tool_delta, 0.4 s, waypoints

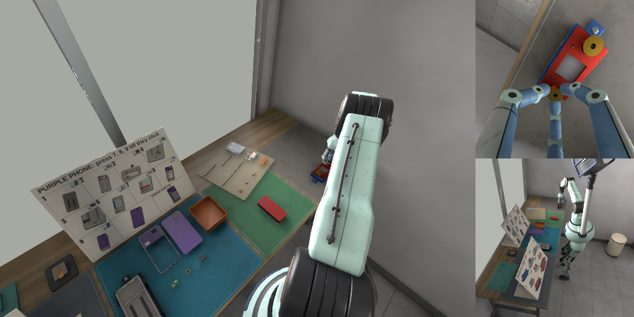R 424 720 668, -1 100 -2, -73 1 69, 18, tips 0 -17 146, 15 9 146, -15 9 146. Base. Camera 768, 0 72 69, 100 0 0

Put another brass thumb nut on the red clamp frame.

R502500501497501607485t501510495i483490490m512493494 B500500500
